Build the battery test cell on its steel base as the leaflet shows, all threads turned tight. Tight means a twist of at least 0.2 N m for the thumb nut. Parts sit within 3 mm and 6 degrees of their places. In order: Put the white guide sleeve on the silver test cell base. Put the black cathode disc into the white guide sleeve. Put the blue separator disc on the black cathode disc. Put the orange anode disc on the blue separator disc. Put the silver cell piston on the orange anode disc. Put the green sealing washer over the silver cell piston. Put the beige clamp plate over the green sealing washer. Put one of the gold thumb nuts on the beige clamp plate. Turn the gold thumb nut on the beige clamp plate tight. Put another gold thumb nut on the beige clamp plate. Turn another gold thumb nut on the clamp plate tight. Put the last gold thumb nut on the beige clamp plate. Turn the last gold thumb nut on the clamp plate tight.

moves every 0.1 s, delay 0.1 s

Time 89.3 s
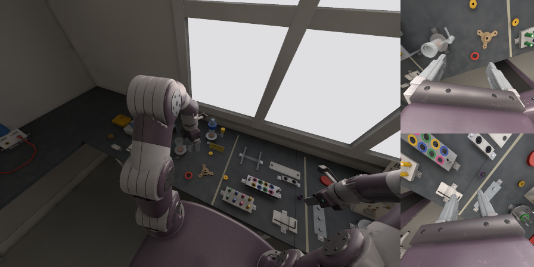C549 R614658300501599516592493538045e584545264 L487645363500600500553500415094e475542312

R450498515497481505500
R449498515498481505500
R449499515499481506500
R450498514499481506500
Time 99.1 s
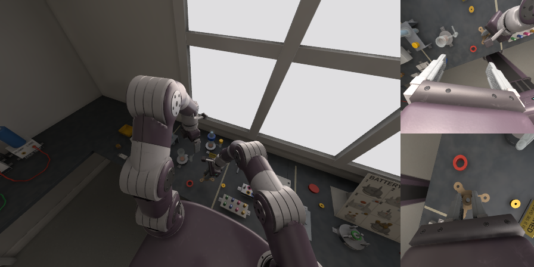C549 R507708348457590493496506600023e539599315 L487645362500600500553500415094e475542312

R529476487495518492500
R536483484496518493500
R541488482496517493500
R546493480496518493500
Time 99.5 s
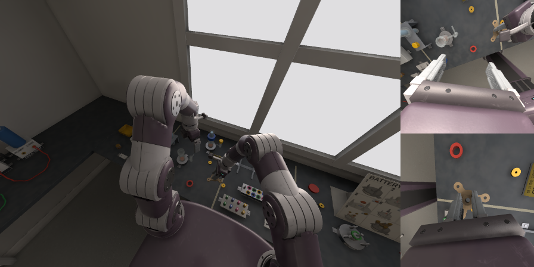C549 R520699343465594497522511597023e544585312 L487645362500600500553500415094e475542312

R549497479496518492500
R551499478497518493500
R550500478498518493500
R550500478498518493500
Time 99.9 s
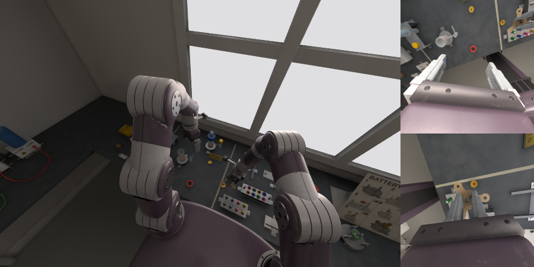C549 R540698335474597501548512587023e554578308 L487645362500600500553500415094e475542312

R550500478498518493500
R551500478499519494500
R550500478500519494500
R551500478500519494500
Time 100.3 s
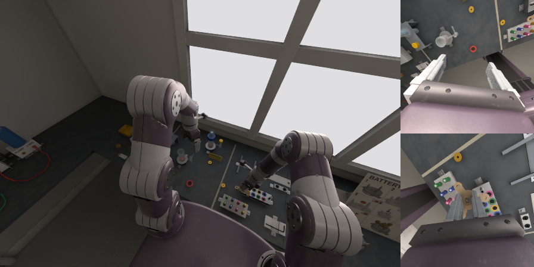C549 R561698327483598505570509571023e566574304 L487645362500600500553500415094e475542312

R550500478500519494500
R550500478500519494500
R550500479501519494500
R551500478502519494500
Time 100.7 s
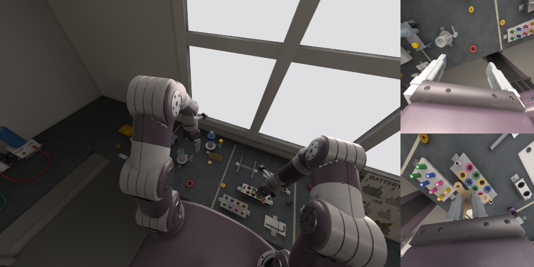C549 R582698318492599509587502550023e578573297 L487645362500600500553500415094e475542312

R551500478502519495500
R550499478502519495500
R550499479503519495500
R551499480503519495500
